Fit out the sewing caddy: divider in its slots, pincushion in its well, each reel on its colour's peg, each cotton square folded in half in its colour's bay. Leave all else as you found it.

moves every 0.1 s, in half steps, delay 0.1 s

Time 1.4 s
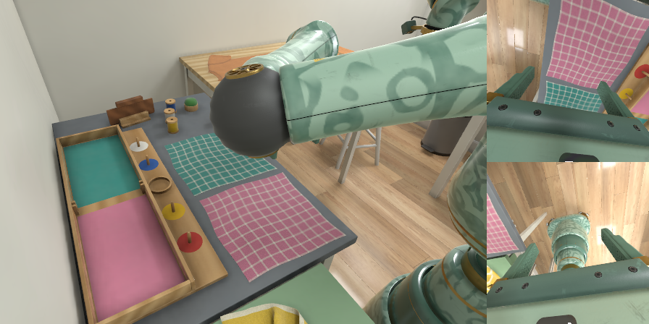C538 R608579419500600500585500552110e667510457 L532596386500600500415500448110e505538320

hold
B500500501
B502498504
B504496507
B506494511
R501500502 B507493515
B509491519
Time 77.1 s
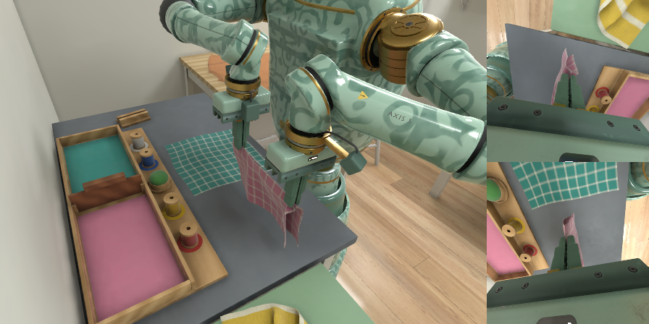C538 R497595389497600498587504550002e462540452 L522595345497600499413497451002e587552317

R387486465484500530500 L386484467482498530500
R385498465484500530500 L384494468484498530500
R381502466484500530500 L381500466484500530500
R381502466483500528500 L380500467484500530500
R381502466483500528500 L381500466484498530500
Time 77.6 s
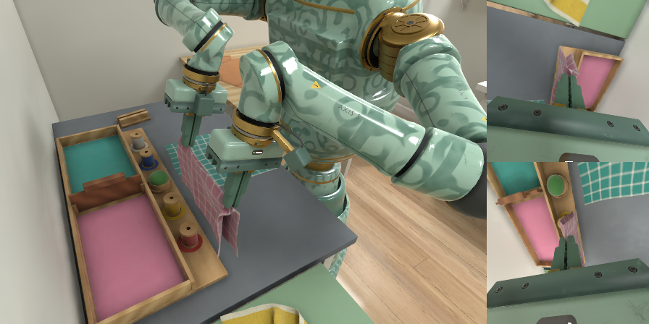C538 R467592380472595484582532547002e459536456 L492592336473595485417469454002e570560319

R383504466483500528500 L384498468484498530500
R387508465482498530500 L386504467484500530500
R389514464484498530500 L389510464484500530500
R404522464486500523500 L404518466487500525500
R419530466489500518500e511524482 L417526466487500520500
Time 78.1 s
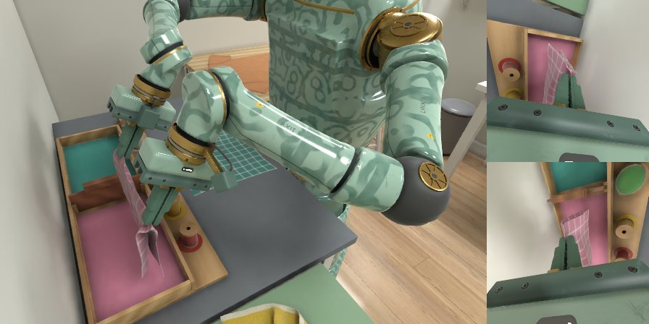C538 R437594370450582472571557541002e459541456 L462594327451583473428444459002e555570325

R430536467490500515500e517522474 L428536467491500517500
R440542468491500513500 L439542470493500512500
R465550479497498505500 L463548482497500505500
R490554495503498497500 L491552497501500498500
R522552510507500488500 L520550513507500488500
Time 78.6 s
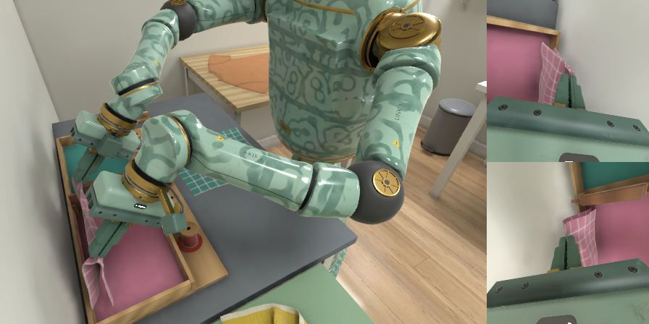C538 R422605363444576468566565539002e464549450 L447605319444576469434436462002e549576331

R544550522511500480500 L540548523511500480500
R552550528512500476500 L550548527512500476500
R550550527513500475500 L550550527513500475500
R543548525512500478500 L543548525512500478500
R540546522513500480500 L538544522511500480500
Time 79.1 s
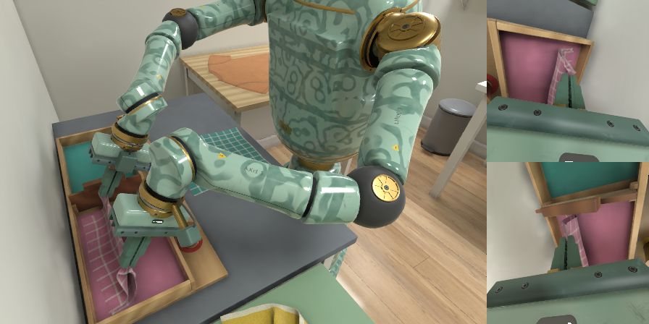C538 R431617368457587475575549543002e463553451 L456617325457587476424451457002e551578331

R535544521511500480500 L535544519511500480500
R535544519511500480500 L534546517511500480500
R532542517511500482500 L530544518511500482500
R530538516510498485500 L526538517509500483500
R517522509505500490500 L515522510505500490500
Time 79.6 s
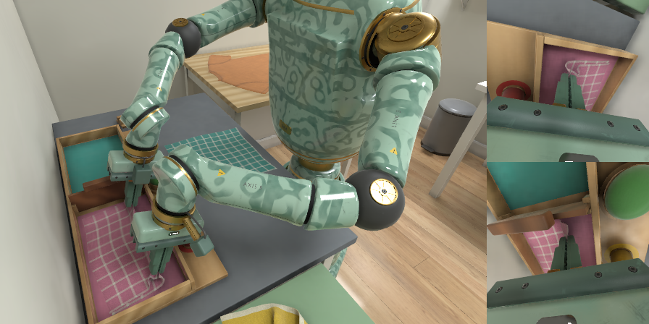C538 R441631374475596486583528548002e466559450 L466631331475596486417472452002e551580332

hold
L502500501
hold
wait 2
R500498500500500500510 L500498500500500500510
hold
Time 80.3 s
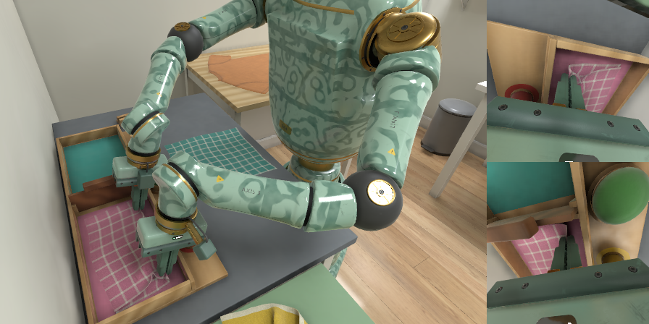C538 R443633375478597487584525548002e466560450 L468633331478597488416475452002e552581332

hold
R502500501
hold
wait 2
R505482503 L507482502499500498500
R509462508501500502500 L512462505
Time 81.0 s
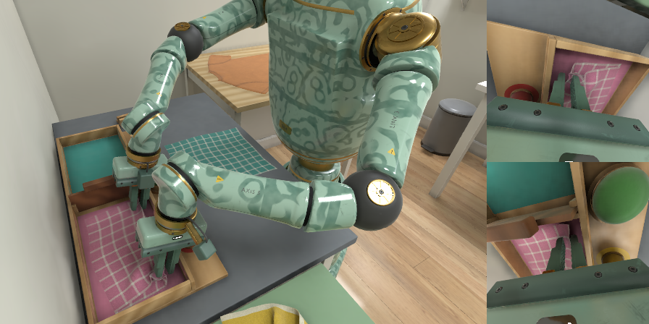C538 R443633375478597487584525548012e466559450 L468632331478597488416475452012e552580332

R514438511 L517440508
R523428514501500498500 L523428514501500498500
R538428528503500495500 L540428530503500495500
R552436547506500492504 L554436547504500493503
R555454571506500492500 L556454569505500490500
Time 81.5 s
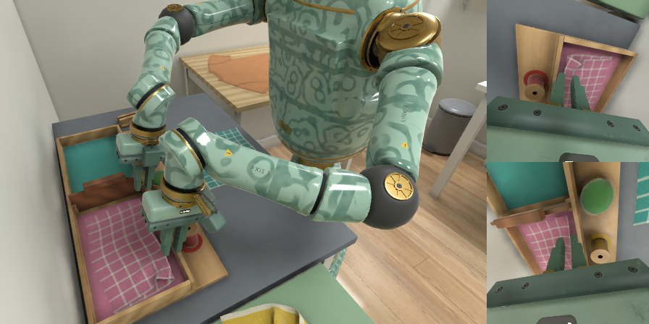C538 R450616380479597489584524549013e458547458 L475616336480597489415477452012e556572326

R549474588506500492503 L551476587505500490504
R538494599505500490500 L542494598505500490500
R530506602505500490503e465504579 L534504600505500490503
R530510602506500492500e471508579 L530508602505500490500
R531512604506500492503 L531510604506502492503
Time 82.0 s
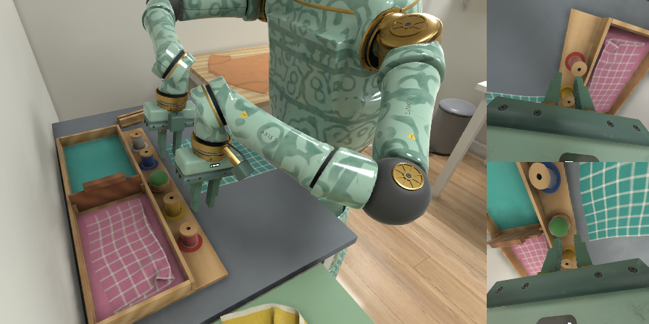C538 R461612404487599492585515550022e448544478 L486612360488599493414486451022e551570326

R529512604506500492500 L531510605506502492500
R528512602506500492504 L533512603506500492503
R528512602506500492500 L530510600504500493500
R529512604506500492503 L530510600504500493503
R528512602506502492500 L530508600504500493500e446510543
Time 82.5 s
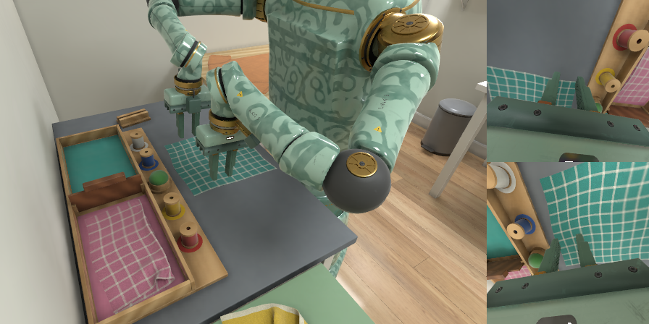C538 R468615428493600496586508550029e445545495 L493615385494600497413493451028e542570332

R526512594506502492500 L530508593506500492500
R523510577505500494500 L525508576505502494500
R517506556505500496500 L516504554503502495500
R509502529503500497500 L509502529
R503502510 L504500507502500499503
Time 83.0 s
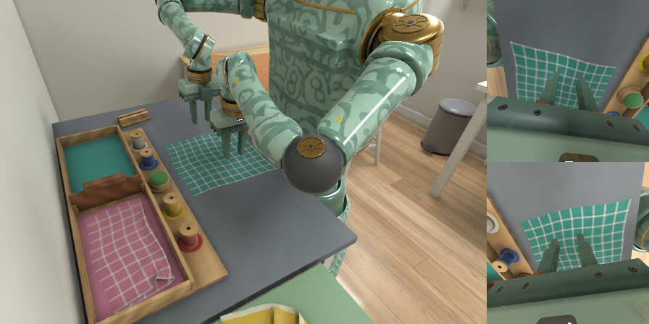C538 R474617451498600500587501550032e446545515 L499617408500600500413500451031e529571343

hold
hold
hold
hold
R505522503 L498522501
R507544504500502500500 L498546501
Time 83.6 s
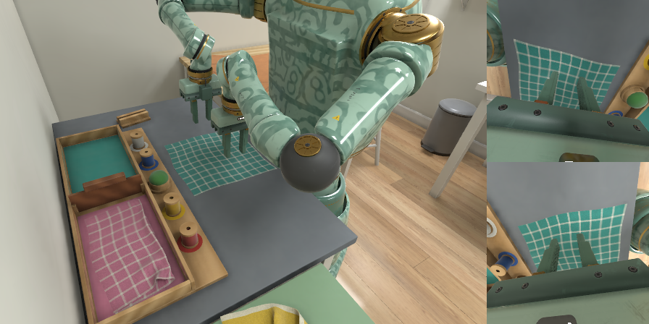C538 R475618452499600500587501550032e446547515 L499618408500600501413500451034e530573343

R508560506500504500500 L498560501500502500500e524554512
R508562506500504500500 L500564500e529556514
R505554503 L500556500500502500500e524546512
R502542501 L500542500e519532509
R501530502 L500528500
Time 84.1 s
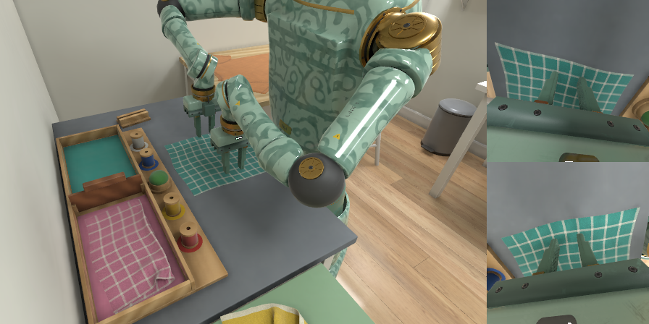C538 R476633453500600501588500548032e447556514 L499633408501600500412501452034e536585346

R501518502 L501518502
R500508500 L501510502
R500506500
L500502500500500500497
L500502500500500500496
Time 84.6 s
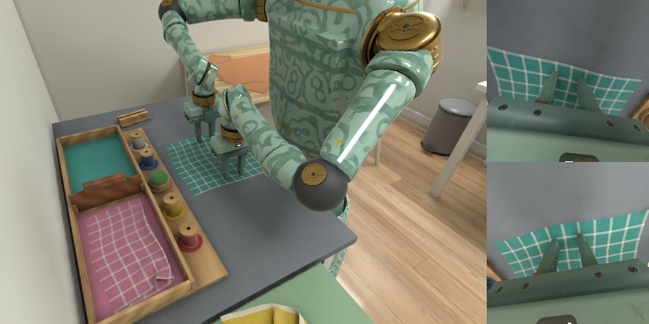C538 R476636453500600500588500548032e447557514 L499636408500600500412500453034e537587347

L500502500500500500509
hold
hold
R500504500501500502492 L502502501502500499492
hold
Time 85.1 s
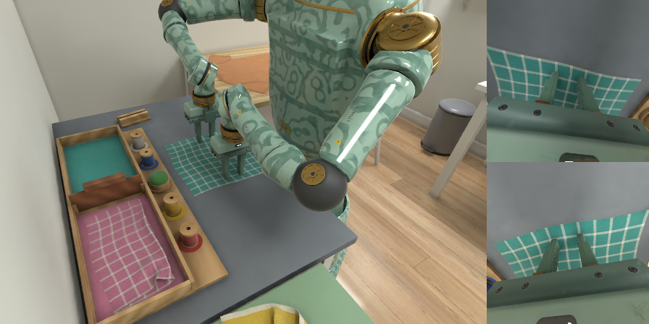C538 R477636453500600501588500548024e447557514 L499636408500600500412500453026e537587347

R498504501498502501492 L502502499500500500492
hold
R498504499501500502493 L500502500500500500492
hold
R498504499501500502496 L500502500500500500496
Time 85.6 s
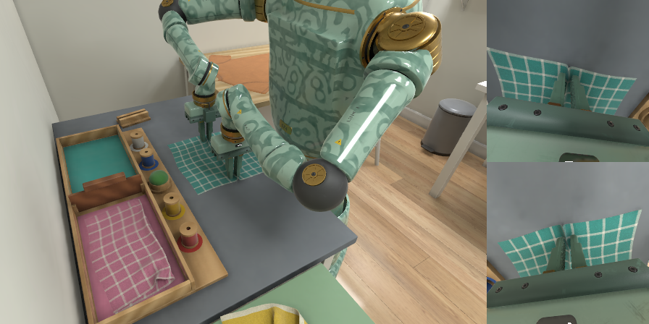C538 R477636453499600501588500547011e447557514 L499636408500600500412500453011e537587347

hold
R498504501500500500497 L502502499500500500497
hold
hold
R498472501 L500472500
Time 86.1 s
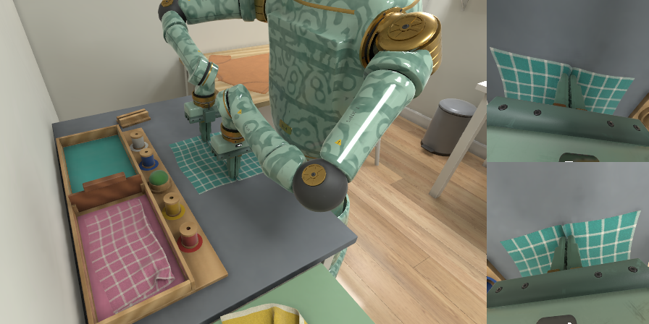C538 R477636453500600500588500547002e447557514 L499636408500600500412500453002e537587346

R496438499 L498438499
R495410497 L495410497
R494398495500500500500 L494398495e462424484
R491392492 L492394494
R485392492 L487394491499498498500
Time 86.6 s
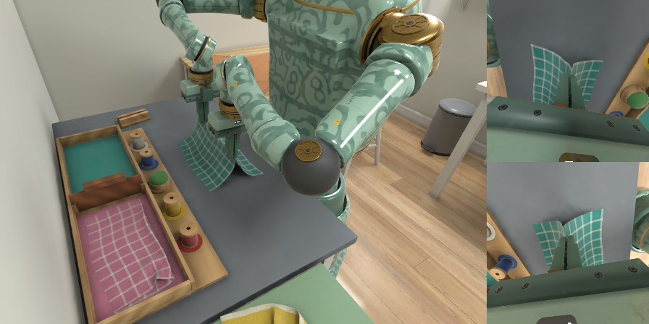C538 R475613452499600500588501547002e446543516 L497613407499600500412500453002e528569342

R471398488500498500500 L472400490
R454408485 L455410488498498501500e476428503
R425432480495498510500 L428432484495498510500
R403458477487498520500 L406456480490498522500
R395482477487498525500 L394480479487498525500
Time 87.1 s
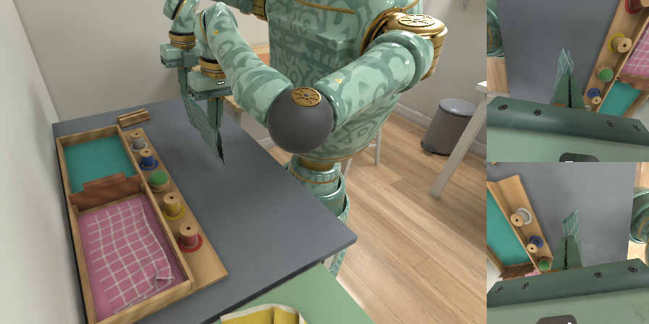C538 R459593447492600496587509548002e448531519 L482593403493600497413492451002e521552344

R389492477487500527500 L387494479485500525500e475520535
R387498477487500525500 L387502477485500527500e476536538
R387500479487500525500 L387502477487498527500e479538542
R385502480485500525500 L387502479487498527500
R387502479485498525500 L390502481487500527500
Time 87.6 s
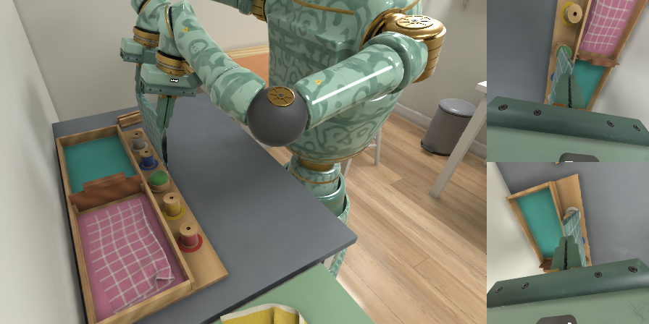C538 R428592441471594484582533546002e448533521 L452592397472595484418468453002e515558355

R389502479487498525500 L389504479485500527500
R388504475487500525500 L389504477485500527500
R396510473487500525500 L396512474487500525500
R404518472488500524500 L402520473488500524500
R416526471489500520500 L414528471489500520500
